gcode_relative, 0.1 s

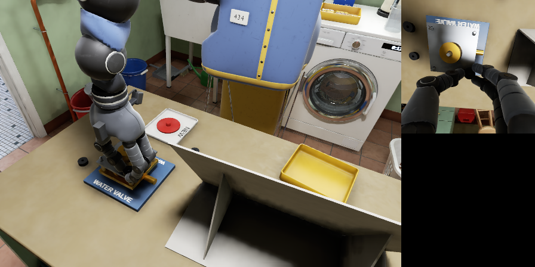R 770 -126 93, 0 0 -100, 9 100 0, 14, tips 0 -19 176, 15 17 178, -15 18 178. Camera 1090 161 552, -71 -25 -66, -36 93 3

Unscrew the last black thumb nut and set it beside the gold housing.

G91 G1 X0.9 Y-0.1 Z0.1 A0.0 B0.0 C10.4 S0.0
